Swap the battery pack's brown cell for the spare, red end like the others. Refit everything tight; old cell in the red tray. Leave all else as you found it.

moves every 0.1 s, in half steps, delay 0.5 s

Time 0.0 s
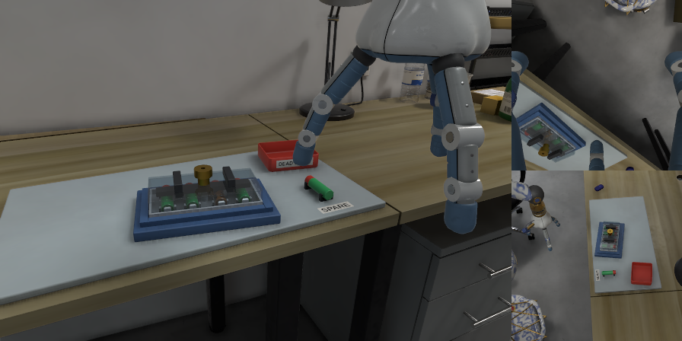C525 R530533321500600500424500435142t500418647i571541647m429541647e578427272

hold
B503500500
B509500500
B519500500
B528500500
B535500500
B540500500
B543500500
B543500500
B541500500
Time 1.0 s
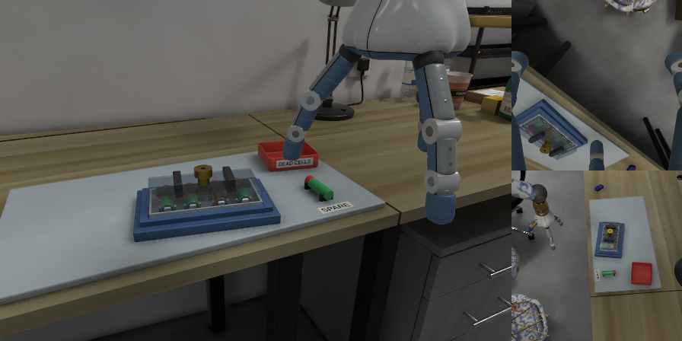C525 R526533327500600500424500435142t500418647i571541647m429541647e573427277

B537500500
B532500500
B525500500
B515500500
hold
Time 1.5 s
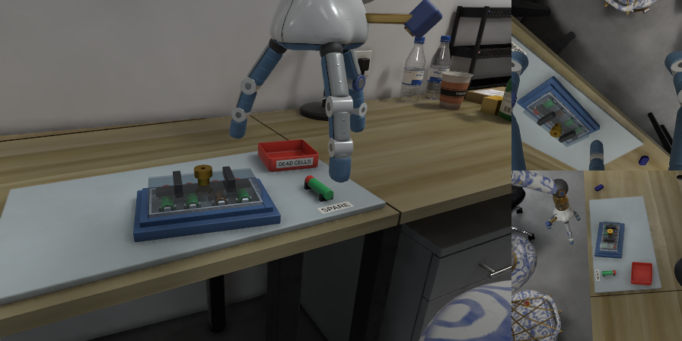C525 R511533344500600500424500435142t500418647i571541647m429541647e559427294

hold
hold
hold
R498500502500504500500
R493500509500518500500t500506500i495497500m505497500
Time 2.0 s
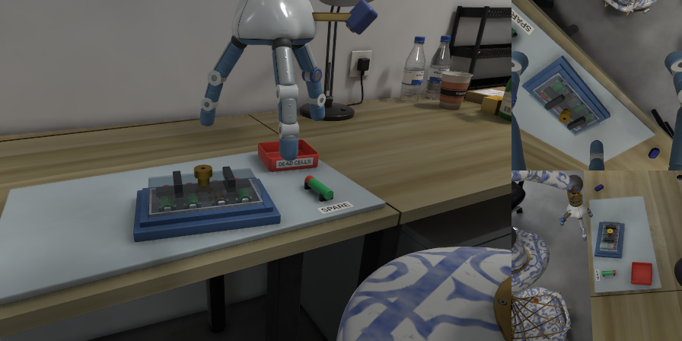C525 R504533352501600500424500435142t500418647i571541647m429541647e552427303

R486502518500538500500t500512500i490494500m510494500
R479504526500568500500i490494500m510494500
R477504527500592500500t500506501i497498501m503498501
R479504526500602500500t500513503i481489503m519489503
R479504526502600502500t500498499i498499499m502499499
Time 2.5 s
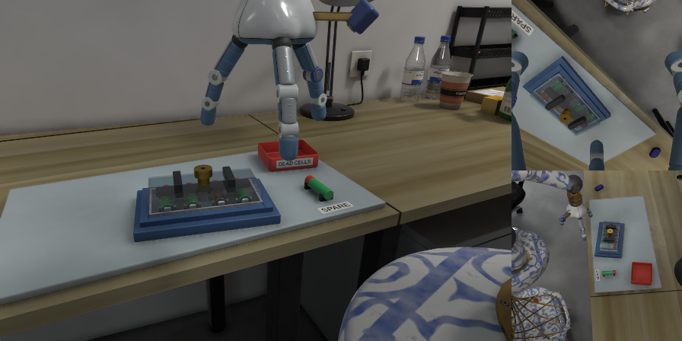C525 R504533353500600500421500439142t500419647i570540647m430540647e551427303

R479502526502578502500t500498498
R481502522500552500500t500496498i504502498m496502498
R488502515500526500500t500516501i482490500m518490500
Rt500502500i502501500m498501500
R500498500502502502500
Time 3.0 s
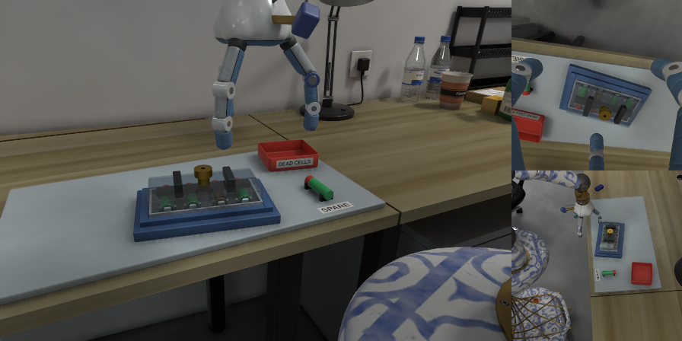C525 R498534359500600500401500513107t500436649i552530649m448530649e546429309

hold
R500500500500500500500
R500500502500502500500t500503500i499500499m501500499
R495502505500516500500t500509500i493496499m507496499
R491504511500536500500t500512500i491495500m509495500
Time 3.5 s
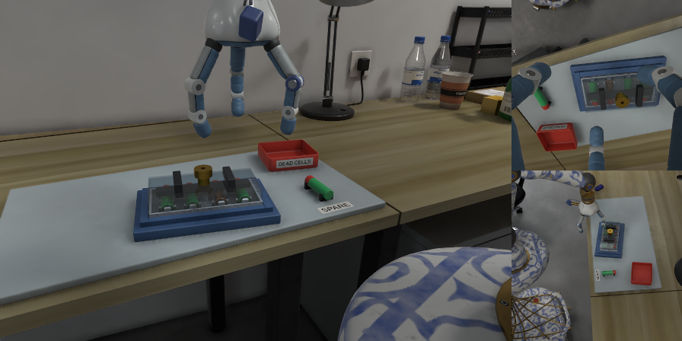C525 R495535362500600500407500537109t500436647i553531648m447531648e543430311

R488508515500562500500t500510500i490494500m510494500
R486508516500584500500t500506500i489494500m511494500
R486506516500594500500t500503500i490494500m510494500
R486506516500596502500t500504500i490494500m510494500
R486506516500596502500t500506500i490494500m510494500
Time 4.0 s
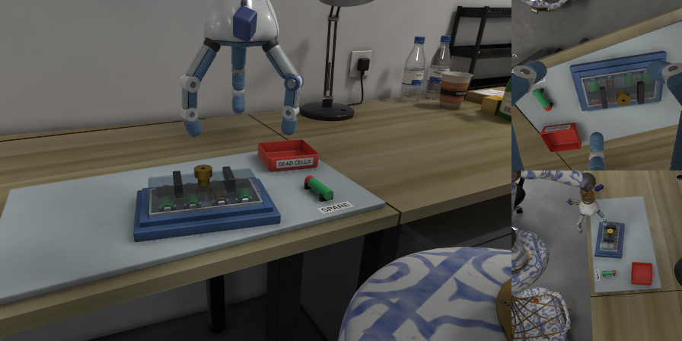C525 R494535364500600500413500549105t500440647i553531646m447530646e542431312

R488508515500594500500t500508500i495497500m505497500
R486508516500596500500t500509500i496498500m504498500
R486506516500596500500t500507500i499500500m501500500
R486506516500596502500t500508499i487492497m513492497
R488506515502596500500t500502500i498499500m502499500
